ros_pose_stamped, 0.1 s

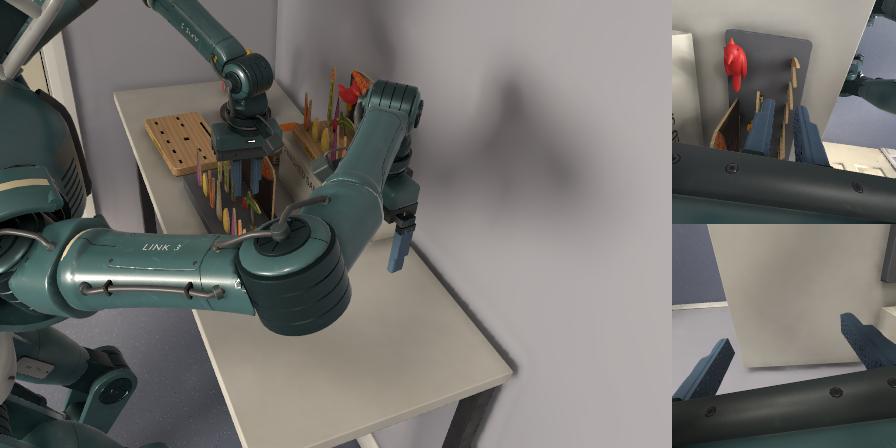R 471 -288 244, 0 0 -100, 0 100 0, 110. L 420 -5 171, -1 1 -100, -98 21 1, 20. Base. Camera 15 -776 783, 49 61 -62, 82 -56 10
right_pose: {position: {x: 0.4712, y: -0.2882, z: 0.2437}, orientation: {x: 0.000, y: 1.000, z: 0.001, w: 0.001}}
right_gripper: {position: 0.1100}
left_pose: {position: {x: 0.4203, y: -0.0048, z: 0.1714}, orientation: {x: 0.628, y: -0.778, z: -0.005, w: 0.001}}
left_gripper: {position: 0.0204}
base: {forward: 0.0000, left: 0.0000, turn_left: 0.000}

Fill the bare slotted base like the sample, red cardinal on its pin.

right_pose: {position: {x: 0.4686, y: -0.2915, z: 0.2407}, orientation: {x: 0.000, y: 1.000, z: 0.000, w: 0.000}}
left_pose: {position: {x: 0.4102, y: -0.0221, z: 0.1384}, orientation: {x: 0.658, y: -0.753, z: -0.005, w: 0.001}}
base: {forward: -0.0001, left: 0.0003, turn_left: 0.000}
